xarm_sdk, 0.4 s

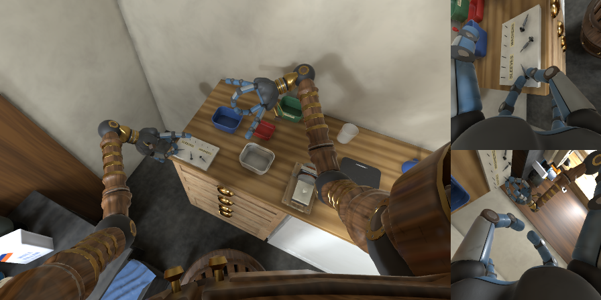R 673 -176 257, -2 93 -37, 0 37 93, 15, tips 0 -17 163, 146 0 157, 0 17 163, -146 0 157. L 683 97 33, -6 -75 -66, -100 8 0, 7, tips 0 14 179, 120 0 175, 0 -12 179, -118 0 176. Base. Head -13 58. Camera 104 -16 910, 51 -11 -85, -22 -98 0
right.set_servo_cartesian([672.6, -176.5, 257.2, 111.6, -0.2, -178.9])
right.set_gripper_position(64)
right.move_thumb(0.0, -17.2, 163.0)
right.move_index(146.1, 0.0, 157.2)
right.move_middle(0.0, 17.1, 162.7)
right.move_ring(-146.1, 0.0, 157.2)
left.set_servo_cartesian([682.7, 96.6, 32.7, 179.6, -48.6, -94.0])
left.set_gripper_position(30)
left.move_thumb(0.0, 14.2, 179.2)
left.move_index(119.6, 0.0, 175.1)
left.move_middle(0.3, -12.3, 178.6)
left.move_ring(-118.1, 0.0, 176.1)
base.move(0.0, 0.0, 0.0)
head.move(-12.7, 58.5)

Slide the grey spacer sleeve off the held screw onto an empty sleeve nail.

right.set_servo_cartesian([672.3, -176.5, 257.5, 111.6, -0.2, -178.9])
right.set_gripper_position(65)
right.move_thumb(0.0, -17.2, 163.1)
right.move_index(145.9, 0.0, 156.6)
right.move_middle(0.0, 17.7, 162.9)
right.move_ring(-145.9, 0.0, 156.6)
left.set_servo_cartesian([682.8, 95.5, 101.5, 180.6, -56.7, -93.4])
left.set_gripper_position(0)
left.move_thumb(0.0, 8.9, 177.2)
left.move_index(123.5, 0.0, 172.5)
left.move_middle(0.3, -6.3, 175.6)
left.move_ring(-123.9, 0.0, 172.6)
base.move(-0.1, 0.0, 0.0)
head.move(-12.7, 58.4)
